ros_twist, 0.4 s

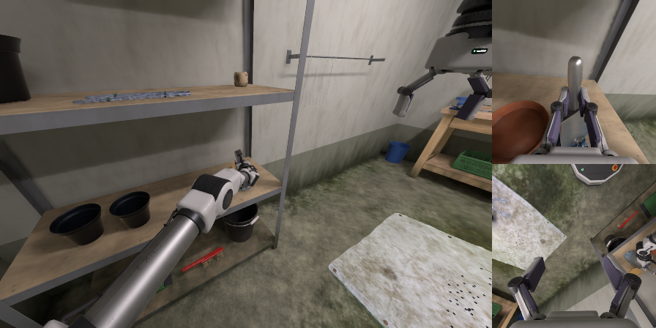R 564 -248 531, 0 0 -100, 0 100 0, 96. L 914 273 163, 85 50 -17, 53 -83 20, 16. Camera 143 23 617, 83 23 -50, 26 -97 0

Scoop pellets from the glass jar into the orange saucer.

right_twist: {linear: {x: -0.001, y: -0.001, z: 0.000}, angular: {x: 0.00, y: 0.00, z: 0.00}}
right_gripper: {position: 0.096}
left_twist: {linear: {x: 0.005, y: 0.012, z: -0.004}, angular: {x: -0.38, y: 0.10, z: 0.00}}
left_gripper: {position: 0.000}
